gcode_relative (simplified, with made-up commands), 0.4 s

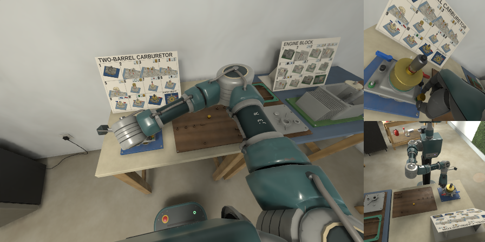R 431 71 78, 3 -4 -100, 97 -25 4, 9, tips 16 29 125, 15 62 126, 7 45 70, -10 41 63, -22 40 56. Base. Head -10 52. Camera 128 -15 542, 60 -11 -79, -17 -98 0

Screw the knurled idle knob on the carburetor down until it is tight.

G91 G1 X0.0 Y0.0 Z0.0 A0.0 B0.0 C0.0 S4.0
M100 (thumb) -14.4 6.8 -0.4
M100 (index) 13.6 -6.5 -0.5
